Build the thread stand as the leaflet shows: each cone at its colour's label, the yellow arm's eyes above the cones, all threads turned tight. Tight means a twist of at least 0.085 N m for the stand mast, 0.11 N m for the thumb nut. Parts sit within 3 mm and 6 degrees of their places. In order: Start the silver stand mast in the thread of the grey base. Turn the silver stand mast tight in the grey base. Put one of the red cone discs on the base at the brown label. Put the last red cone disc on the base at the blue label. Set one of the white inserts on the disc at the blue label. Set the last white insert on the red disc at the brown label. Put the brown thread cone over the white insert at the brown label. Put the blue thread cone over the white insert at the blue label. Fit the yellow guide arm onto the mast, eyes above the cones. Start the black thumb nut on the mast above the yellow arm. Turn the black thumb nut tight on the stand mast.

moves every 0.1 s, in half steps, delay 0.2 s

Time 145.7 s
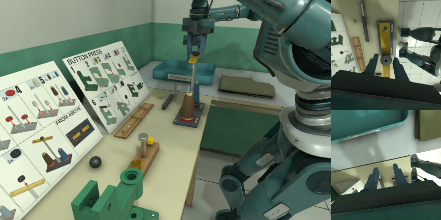C527 R537570530500600500596501471038e612507538 L529546458499600500584500446034e517480385

hold
L498500500500504500500
L498500500500524500500
L498500500500550500500
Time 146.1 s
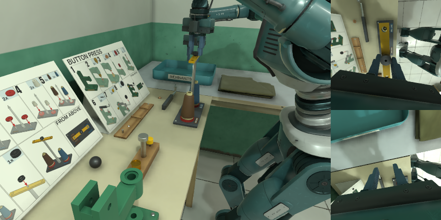C527 R537570530500600500596501471038e612507538 L529546458499600499584500445028e517480385

L498500500500578500500
L500500500500598500500
L500500500500608500500
L498502500502608500500
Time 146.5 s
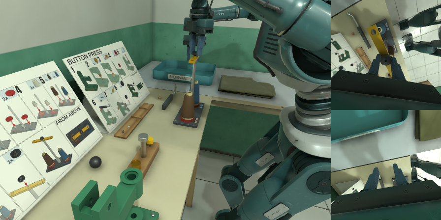C527 R537570530500600500596501471038e612507538 L529546458499600499544500410028e515484385

L500502500502610500500
L500502500500610500500
L498502500500608500500
L500502500502608500500
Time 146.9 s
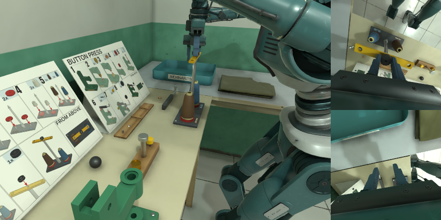C527 R537570530500600500596501471038e612507538 L529546458499600499464499407028e513489385

L500502500502610500500
L498502500502610500500
L498502500502610500500
L498502500502608500500
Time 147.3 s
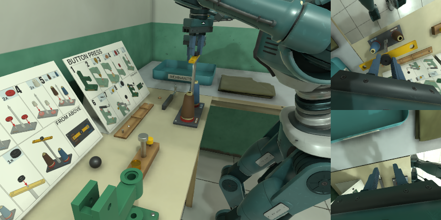C527 R537570530500600500596501471038e612507538 L529546458499600500407499462028e512493385

L498502500502608500500
L498502500500610500500
L498502500500610500500
L498502498500610500500
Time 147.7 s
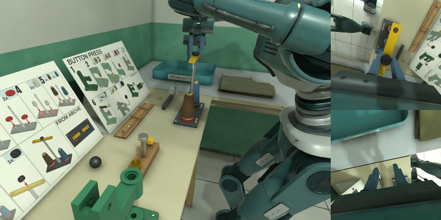C527 R538570530500600500596501471038e612507538 L529546458499600500409499541028e511497385

L498502500500610500500
L498502500500608500500
L498502500500608500500
L498502500500610500500
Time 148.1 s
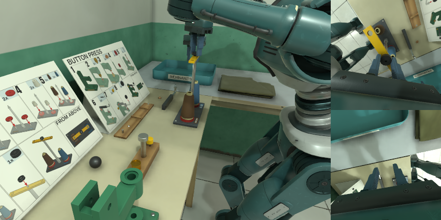C527 R538570530500600500596501471038e612507538 L529546458500600500468500595028e510500386

L498502500500610500500
L498502500500610500500
L498502500500610500500
L498502500500610500500
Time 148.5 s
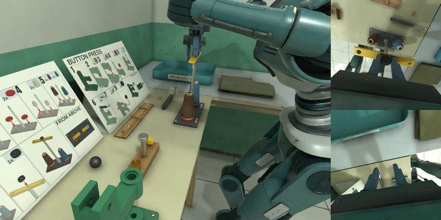C527 R538570530500600500596501471038e612507538 L529546458500600499547501588028e510502386

L498502500500608500500
L498502500500606500500
L498502500500588500500
L498502500500566500500
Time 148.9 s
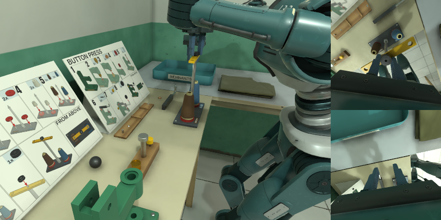C527 R537570530500600500596501471038e612507538 L529546458499600499596501527028e510504387

L498502500500538500500
hold
hold
hold
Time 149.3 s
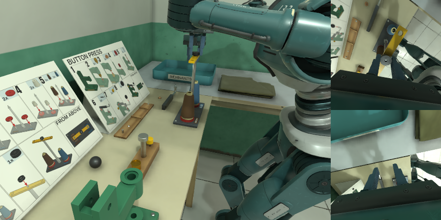C527 R538570530500600500596501471038e612507538 L529546458499600499600501495028e510505387

L498502500500500500512
hold
hold
hold
L502498500500490500500
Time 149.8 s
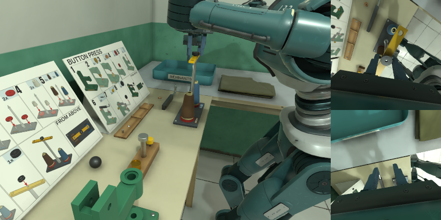C527 R537570530500600500596500471038e612507538 L529546458499600499600501495040e510505387

L500494500500474500500
L500494502500450500500
L500498502500420500500
L500500500500402500500
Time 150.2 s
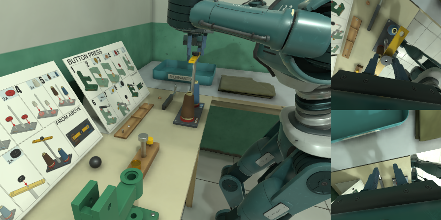C527 R537570530500600500596501471038e612507538 L529546458499600499600501509040e510504387

L500500498500396500500
L500500500500396500500
L500500500500396500500
L500500500500396500500
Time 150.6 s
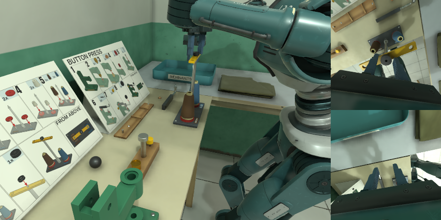C527 R537570530500600500596501471038e612507538 L529546458499600499569501572040e510502386

L500500500500396500500
L500500500500396500500
L500500500500394500500
L500500500500396500500
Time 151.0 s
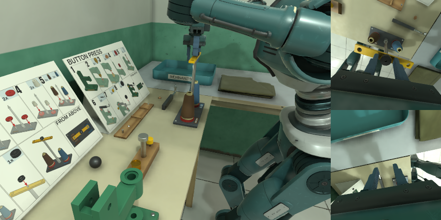C527 R537570530500600500596501471038e612507538 L529546458499600500498500600040e510500386

L500500500500396500500e501484494
L500500500500396500500
L500500500500394500500
L500500500500396500500
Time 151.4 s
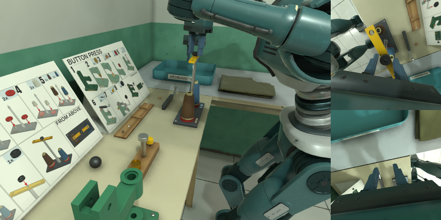C527 R537570530500600500596501471038e612507538 L529546458499600500428500570040e511497385

L500500500500396500500
L500500500500396500500
L500500500500394500500
L500500500500396500500
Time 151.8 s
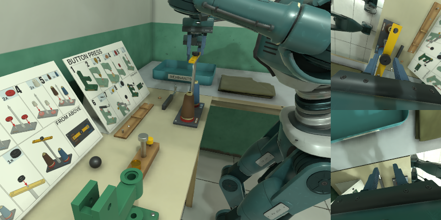C527 R537570530500600500596500471038e612507538 L529546458499600500400499499040e511495385

L500500500500396500500
L502500500500396500500e508476499
L500500500500394500500
L500500500500396500500
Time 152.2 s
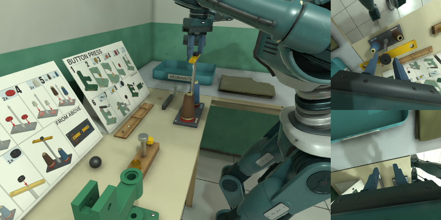C527 R537570530500600500596500471038e612507538 L529546458499600500429499429040e513491385

L500500500500396500500
L500500500498396498500
L502498500500396498500
L500500500500396500500
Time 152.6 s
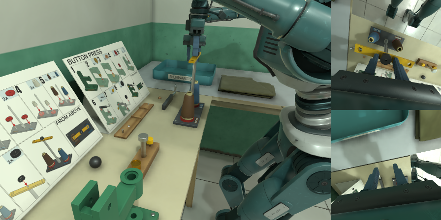C527 R537570530500600500596500471038e612507538 L529546458499600500500500400040e514486385

L500500500500396500500
L500502500498410500500
L500504500498436500500
L500504500500462500500
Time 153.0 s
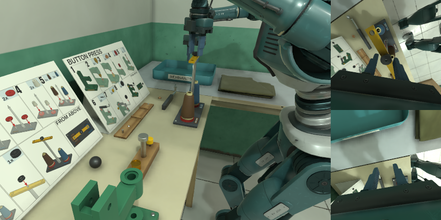C527 R537570530500600500596501471038e612507538 L529546458500600500569500428040e517482385

hold
hold
L500500500500500500500
L500500500500500500460
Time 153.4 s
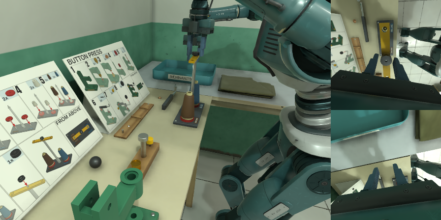C527 R537570530500600500596501471038e612507538 L529546458499600499584500446040e517481385

hold
hold
hold
hold
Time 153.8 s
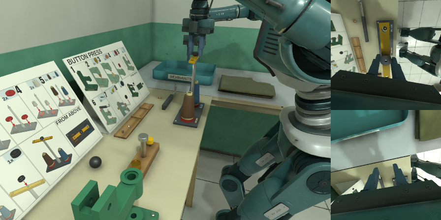C527 R537570530500600500596501471038e612507538 L529546458500600499584500446028e517481385

hold
L498500500500514500500
L498500500500538500500
L500500500500564500500
L500500500500588500500
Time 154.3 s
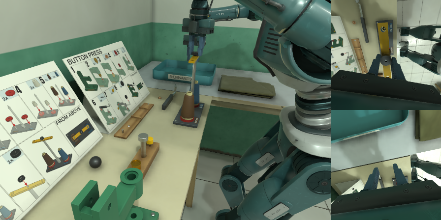C527 R537570530500600500596501471038e612507538 L529546458500600499577500436028e517482385

L500500500500604500500
L500500500500610500500
L500500500502610500500
L500500500502610500500
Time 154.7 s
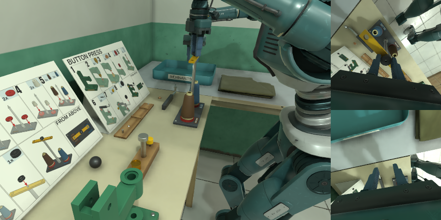C527 R537570530500600500596501471038e612507538 L529546458499600499515499401028e514486385

L500500500500610500500
L500500500502610500500
L500500500502610500500
L500500500500608500500
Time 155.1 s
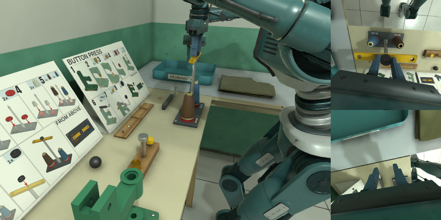C527 R537570530500600500596501471038e612507538 L529546458499600500438499422028e513491385

L500500500500610498500
L500500500500610498500
L498500500502610500500
L498500498502608500500
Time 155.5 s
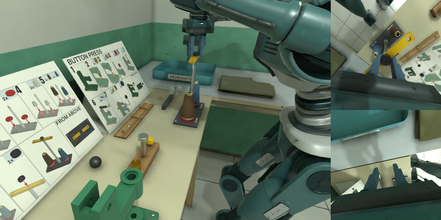C527 R537570530500600500596501471038e612507538 L529546458499600499400499492028e512495385

L498500498500610500500
L498500500500610500500
L498500498500608500500
L498500498500608500500
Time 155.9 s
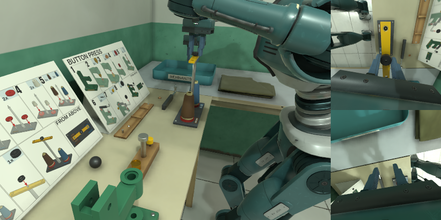C527 R538570530500600500596501471038e612507538 L529546458499600500426500567028e511498386

L498500500500610500500
L498500500500610500500
L498500500500610500500
L498500500500608500500
